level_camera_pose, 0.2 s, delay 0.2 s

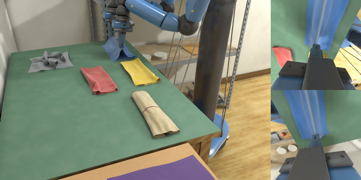R -139 442 1391, -9 100 -3, -94 -9 -32, 3. L -78 442 1212, -9 100 -3, 94 10 32, 3. Base. Camera 1312, -1 50 86, 100 2 0
R465611598491600497406491468003 L480611553491600497594510532003 B500500500

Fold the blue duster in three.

R471605600484599494407483469005 L486605555484599494593517531006
